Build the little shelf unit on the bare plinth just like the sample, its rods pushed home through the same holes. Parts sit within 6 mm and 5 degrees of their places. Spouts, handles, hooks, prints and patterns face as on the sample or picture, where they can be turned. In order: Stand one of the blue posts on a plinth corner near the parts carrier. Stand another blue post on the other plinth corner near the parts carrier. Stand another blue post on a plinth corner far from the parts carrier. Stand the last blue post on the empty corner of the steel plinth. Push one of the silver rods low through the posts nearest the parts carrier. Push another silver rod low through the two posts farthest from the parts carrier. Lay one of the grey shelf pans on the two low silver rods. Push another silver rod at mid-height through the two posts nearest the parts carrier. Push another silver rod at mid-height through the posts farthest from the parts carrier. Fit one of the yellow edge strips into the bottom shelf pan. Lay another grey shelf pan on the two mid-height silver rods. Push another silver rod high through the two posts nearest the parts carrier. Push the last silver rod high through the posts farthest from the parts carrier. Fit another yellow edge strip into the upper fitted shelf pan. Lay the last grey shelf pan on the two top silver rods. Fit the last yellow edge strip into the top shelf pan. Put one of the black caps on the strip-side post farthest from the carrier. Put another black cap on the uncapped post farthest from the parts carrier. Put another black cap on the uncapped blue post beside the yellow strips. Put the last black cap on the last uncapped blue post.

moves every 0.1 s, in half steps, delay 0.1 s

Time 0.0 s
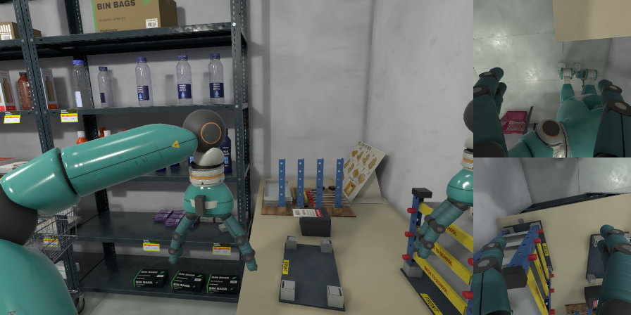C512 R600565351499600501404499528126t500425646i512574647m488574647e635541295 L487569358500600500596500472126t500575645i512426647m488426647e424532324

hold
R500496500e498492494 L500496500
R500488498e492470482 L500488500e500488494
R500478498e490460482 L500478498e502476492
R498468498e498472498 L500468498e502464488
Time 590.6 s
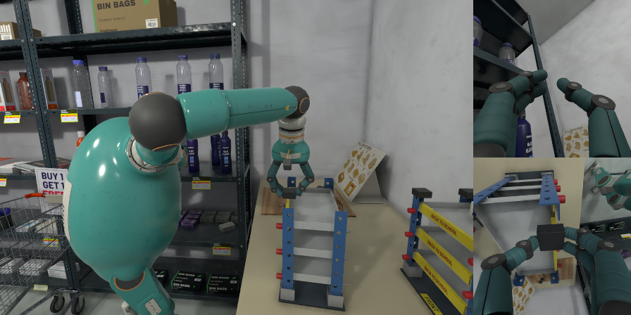C512 R534556414503596527403496523029t500475645i512522647m488522646e469506357 L435553567556417506548527416013t500515645i512485646m488485646e331598544

R485508472510500482500
R481510466511500478500e423526480
R483512470511500478500
R491516480508500486500
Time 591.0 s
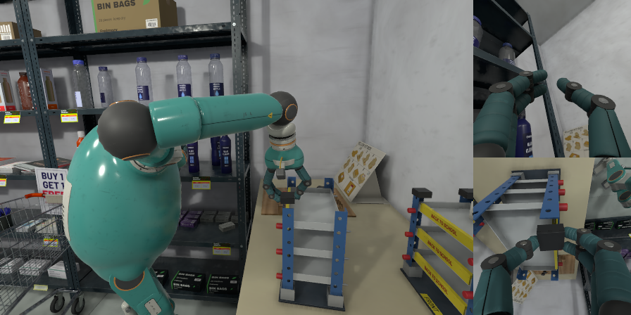C512 R531558408517592535403509523029t500475645i512522647m488522646e454510353 L435553567556417506548527416013t500515645i512485646m488485646e330598544

R498514492
R504510502
R508504504
R510502504498500502500
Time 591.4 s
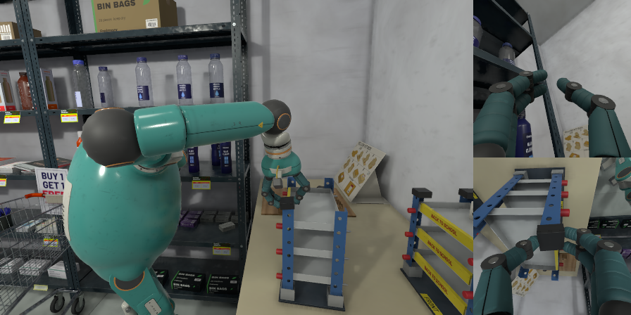C512 R531561407519591536403511523029t500475645i512522647m488522646e453511353 L435553567556417506548527416013t500515645i512485646m488485646e331598544

R508502504496500506500
R508502506490500516500
R508504506485500526500
R506508504489500520500
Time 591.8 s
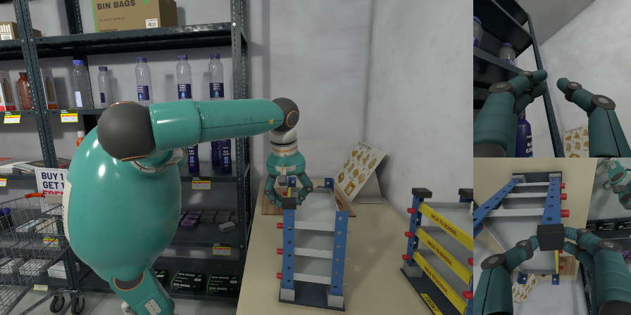C512 R533561408508595529403501522029t500475645i512522647m488522646e462508355 L435553567556417506548527416013t500515645i512485646m488485646e331598544

R502512500494500510500t500521492m500484494
R498510498t500523491i500481494m500482494
Rt500526489i500479492m500480492
Rt500527488i500478492m500479492
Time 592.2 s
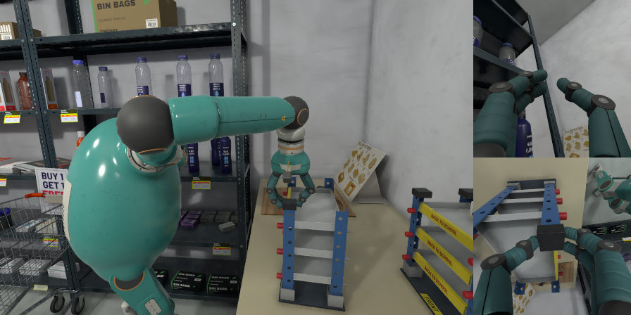C512 R533562408504596527403498522029t500476645i512522646m488522646e465507356 L435553567556417506548527416013t500515645i512485646m488485646e331598544

hold
R498510498
R498518498
R496526498
R496532496
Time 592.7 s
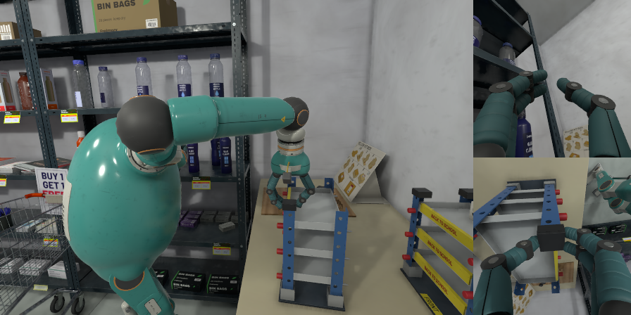C512 R533563408504596527403498522028t500476645i512522646m488522646e464507356 L435553567556417506548527416013t500515645i512485646m488485646e331598544

R496532496
R496526496
hold
hold
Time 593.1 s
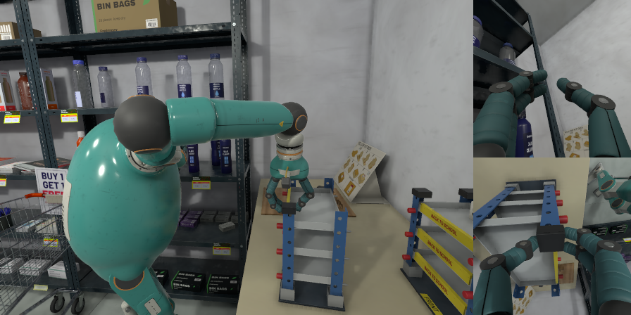C512 R532565408505596527403498522028t500476644i512521646m488521645e464507356 L434553568556417506548527416013t500515645i512485646m488485646e331598544

hold
R498512498t500514495i500489497m500490497
R498500498t500499500i500499500m500499500
R500500498t500499500i500501500m500501500
R500500498t500498500i500502500m500502500
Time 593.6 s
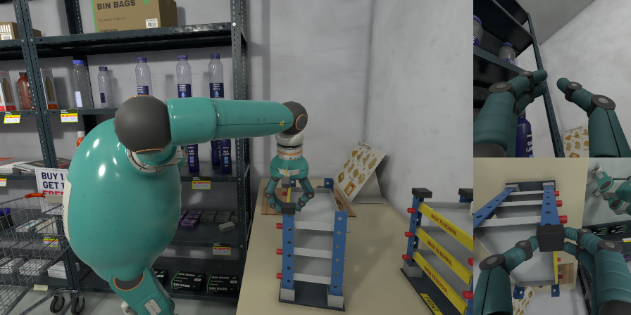C512 R532564408504596527403497522031t500474645i512522646m488522646e464507356 L435553567556417506548527416013t500515645i512485646m488485646e331598544

Rt500497500i500503500m500504500
R498498500t500494500i500508500m500508500
R500482500t500493500i500508500m500508500
R502462498502502498500t500496501m500506501
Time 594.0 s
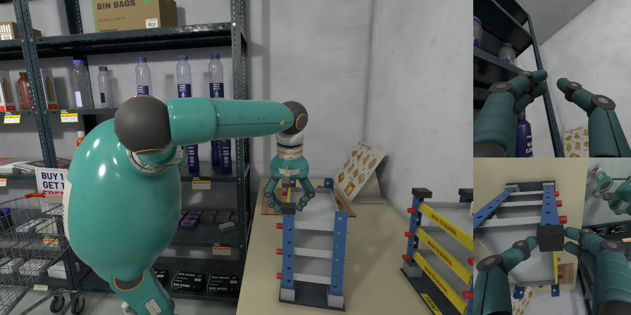C512 R532564408504596527403498522040t500470645i512527646m488527646e464507356 L435553567556417505548527417013t500515645i512485646m488485646e331598544

R512440492502508498500
R521428479500516500500
R537434463500526500500e516500504
R547446451500534500500
